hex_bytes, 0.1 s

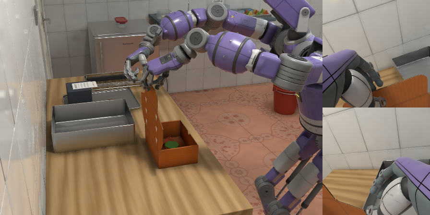R -89 521 1377, 20 68 -70, -96 1 -27, 22, tips 15 28 124, 24 65 125, 6 65 125, -10 40 66. L -30 473 1175, -24 94 25, 94 15 31, 19, tips 15 -30 125, 24 -64 125, 6 -64 126, -10 -40 66. Base. Camera 752, 0 43 90, 100 0 0

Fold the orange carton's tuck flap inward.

800800800800800800C628008008008008008008008008008008008008037FF82C800800800DE0800800800800800800800800800800800800800800800
